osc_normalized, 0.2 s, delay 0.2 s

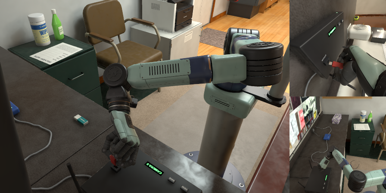R 79 683 89, 5 74 -67, -100 0 -8, 8, tips 17 30 106, 18 61 108, 6 45 63, -10 43 56, -22 42 51. Camera -227 920 590, 51 -62 -59, -77 -64 0

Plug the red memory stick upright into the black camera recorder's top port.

[0.002, -0.002, -0.008, 0.000, 0.000, 0.000, 0.92, 0.000, 0.000, 0.000, 0.000, 0.000, 0.000, 0.000, 0.000, 0.000, 0.000, 0.000, 0.000, 0.000, 0.000, 0.000]
